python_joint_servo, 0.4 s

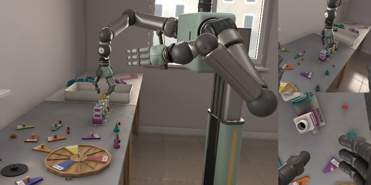R joints 107 42 -122 106 -68 6 0, 511 -246 210, 0 -1 -100, -88 48 0, 44, tips 0 -32 145, 23 30 146, 0 30 147, -23 29 146. L joints -16 47 47 136 -69 38 157, 378 225 462, 33 -93 -16, -94 -34 4, 126, tips 0 76 145, 23 -74 147, 0 -74 147, -23 -74 147. Torso joints 847. Base. Camera 630 1355 585, -19 -95 -23, -98 19 4
right.servo_j([1.862, 0.728, -2.124, 1.843, -1.178, 0.113, 0.001])
right.gripper.move(0.044)
right.move_thumb(0.000, -0.032, 0.145)
right.move_index(0.023, 0.030, 0.146)
right.move_middle(0.000, 0.030, 0.147)
right.move_ring(-0.023, 0.029, 0.146)
left.servo_j([-0.280, 0.813, 0.815, 2.376, -1.206, 0.668, 2.740])
left.gripper.move(0.126)
left.move_thumb(0.000, 0.076, 0.145)
left.move_index(0.023, -0.074, 0.147)
left.move_middle(0.000, -0.074, 0.147)
left.move_ring(-0.023, -0.074, 0.147)
torso.move(0.847)
base.move(0.000, 0.000, 0.000)

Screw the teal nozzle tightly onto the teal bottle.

right.servo_j([1.759, 0.583, -2.184, 1.942, -1.043, -0.023, -0.535])
right.move_middle(0.000, 0.030, 0.146)
left.servo_j([-0.280, 0.813, 0.813, 2.375, -1.206, 0.667, 2.739])
